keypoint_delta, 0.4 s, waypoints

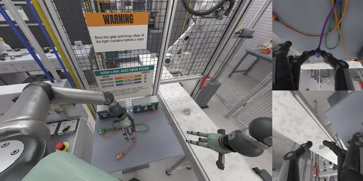R 377 555 194, 12 94 32, -93 0 36, 29, tips 0 -24 145, 23 98 133, 0 22 147, -23 98 133. L -22 676 334, 44 89 -11, 21 1 98, 11, tips 0 16 144, 23 -78 145, 0 -13 146, -23 -78 145. Base. Head 21 42. Camera 1640, 0 67 74, 100 0 0

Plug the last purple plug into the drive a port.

R500500500496500502505500499t500500500i500505495m500500500r500505495 L516501497485501537507502559t500488495i500500500m500518492r500500500 B500500500 E499500
